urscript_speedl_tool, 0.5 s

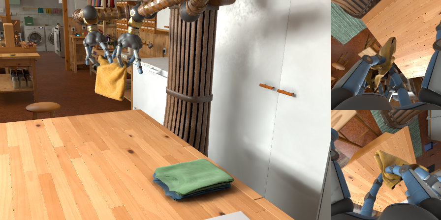R -360 292 1872, 21 97 -13, 63 -23 -74, 195, tips 0 -142 158, 12 -1 176, 0 120 173, -12 1 175. L -214 284 1803, -26 96 11, 61 25 -76, 195, tips 0 151 152, 13 -1 178, 0 -121 173, -10 1 176. Base. Camera 1440, 1 28 96, 100 -3 0

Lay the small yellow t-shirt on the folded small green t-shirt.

speedl(in_tool([0.093, -0.031, 0.000, -0.02, -0.07, 0.37]), a=5) # right
rq_move(0) # right
set_thumb([0.000, 0.000, 0.000]) # right
set_index([0.000, 0.000, 0.000]) # right
set_middle([0.000, 0.000, 0.000]) # right
set_ring([0.000, 0.000, 0.000]) # right
speedl(in_tool([0.037, -0.013, -0.004, 0.04, 0.09, 0.35]), a=5) # left
rq_move(0) # left
set_thumb([0.000, 0.000, 0.000]) # left
set_index([0.000, 0.000, 0.000]) # left
set_middle([0.000, 0.000, 0.000]) # left
set_ring([0.000, 0.000, 0.000]) # left
set_base([0.000, 0.000, 0.000])
